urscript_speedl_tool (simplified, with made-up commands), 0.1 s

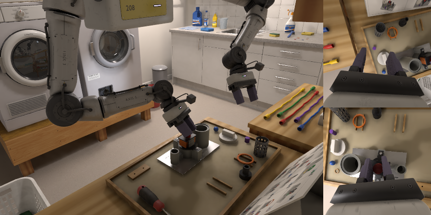R 81 447 728, 55 76 -33, -51 0 -86, 25. L 316 379 834, 20 80 -57, -94 0 -34, 52. Base. Camera 570, -2 43 90, 100 4 0

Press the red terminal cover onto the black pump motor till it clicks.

right: speedl(in_tool([-0.024, 0.000, 0.022, 0.00, 0.00, 0.00]), a=5)
right: rq_move(255)
left: speedl(in_tool([0.000, 0.000, 0.000, 0.00, 0.00, 0.00]), a=5)
left: rq_move(113)
set_base([0.000, 0.000, 0.00])
